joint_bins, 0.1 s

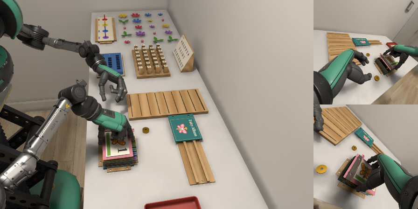R joints 45 51 -53 130 27 -85 57, 457 -138 53, 2 -5 -100, 100 7 2, 60, tips 15 -4 125, 16 97 126, 6 45 63, -10 43 56, -22 41 51. L joints 16 50 -27 124 66 -39 48, 438 48 81, -12 -81 -57, -99 14 1, 33, tips 15 -23 124, 24 -71 126, 7 -71 125, -10 -41 66, -22 -39 60. Torso joints 223. Base. Camera 503 -804 719, 10 78 -62, 99 -11 2

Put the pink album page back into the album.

128 128 128 128 128 128 128 121 128 128 128 128 128 128 128 128 128 128 128 128 128 128 128 128 128 128 128 128 128 128 89 128 128 128 128 128 128 128 128 128 128 128 128 128 128 128 128 128 128 128
